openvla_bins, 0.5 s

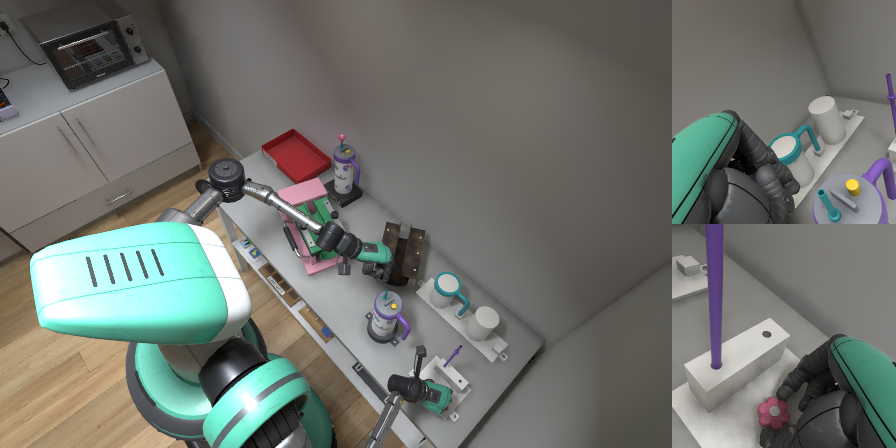R 303 497 1168, 14 27 95, 92 32 -22, 15, tips 15 25 124, 15 67 126, 7 43 74, -10 40 66, -21 39 60. L 137 152 1085, 27 71 65, -96 27 9, 0, tips 21 -44 80, 18 -48 125, 6 -43 74, -10 -40 66, -22 -39 60. Base. Camera 1265, 1 -59 -81

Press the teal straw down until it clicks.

128 128 128 128 128 128 0 128 131 127 128 126 127 128 128 125 128 128 125 129 128 125 128 128 128 128 128 128 0 128 128 128 128 128 128 128 128 128 128 128 128 128 128 128 128 128 128
